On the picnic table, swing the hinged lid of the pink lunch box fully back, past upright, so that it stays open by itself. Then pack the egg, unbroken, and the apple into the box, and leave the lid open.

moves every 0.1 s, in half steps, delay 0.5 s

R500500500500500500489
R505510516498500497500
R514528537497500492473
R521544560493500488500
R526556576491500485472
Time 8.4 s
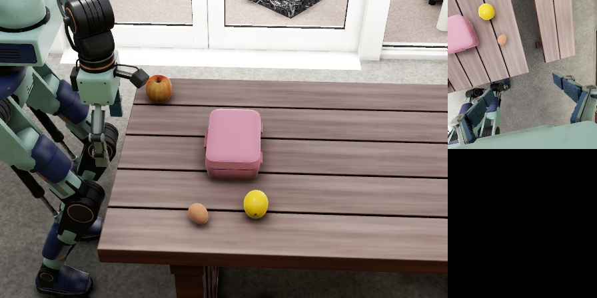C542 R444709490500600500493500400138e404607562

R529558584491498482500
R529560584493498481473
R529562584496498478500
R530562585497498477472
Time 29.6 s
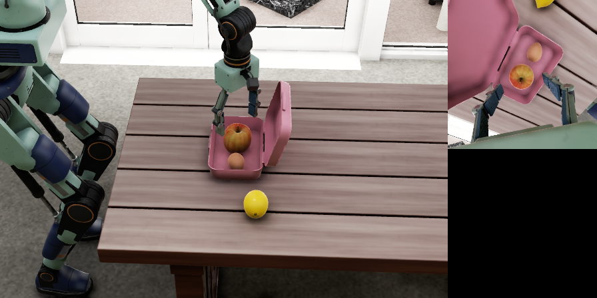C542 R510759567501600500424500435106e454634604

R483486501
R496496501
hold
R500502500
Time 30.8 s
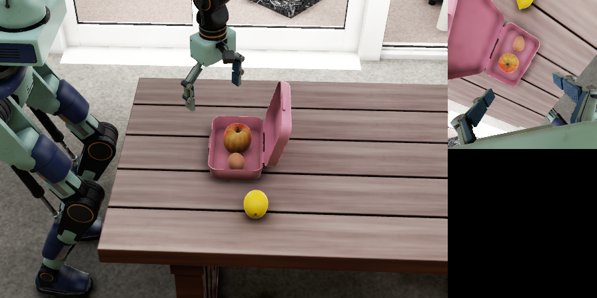C542 R496743568500600500424500435138e442616607

hold
hold
hold
hold
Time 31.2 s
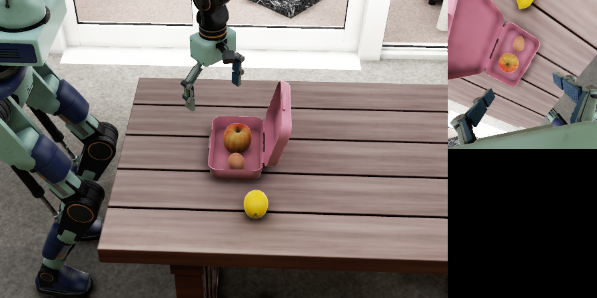C542 R496743568500600500424500435138e442616607

done
